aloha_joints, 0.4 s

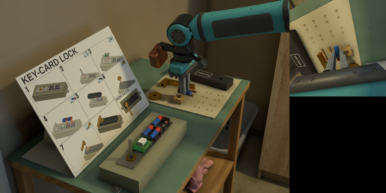R joints 3 4 102 -7 75 10, 681 -58 48, -2 -11 -99, 18 98 -12, 13. Camera 322 1074 701, 36 -79 -50, -92 -40 -2
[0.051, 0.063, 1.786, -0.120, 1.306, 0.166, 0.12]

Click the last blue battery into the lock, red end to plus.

[-0.035, 0.002, 1.785, 0.067, 1.277, 0.772, 0.00]
